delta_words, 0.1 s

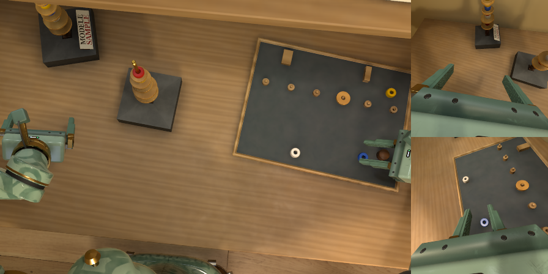R 391 1069 171, -67 71 21, 30 0 95, 37. L -349 936 215, -17 73 66, 97 24 -1, 110. Base. Camera 1154, 0 98 19, 100 0 0

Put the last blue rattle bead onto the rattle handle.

R right 12 down 25 tipaway 0 L right 0 B500500500
